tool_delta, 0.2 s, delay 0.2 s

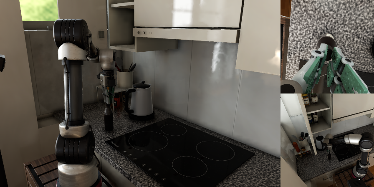R -178 404 1181, -2 100 1, 81 1 58, 12. Camera 587, 0 30 95, 100 0 0

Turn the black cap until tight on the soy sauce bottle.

R500500497498497500535
